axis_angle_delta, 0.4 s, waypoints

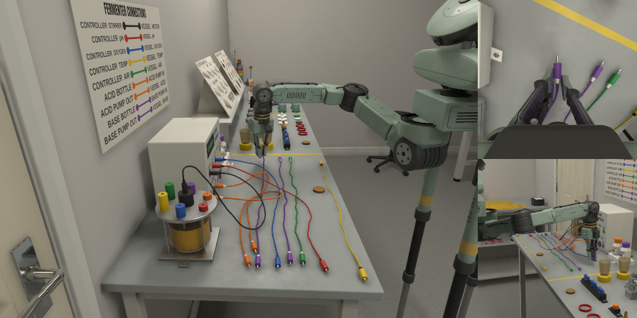R 719 -278 55, 3 -8 -100, -93 -36 0, 13. Base. Camera 692 969 528, 9 -92 -37, -100 -8 -4

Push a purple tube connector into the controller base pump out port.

position: 0.6 2.2 3.3; rotation: 0.14 -0.03 0.99 35.8; gripper: 0.0
base: 0.0 0.0 0.0
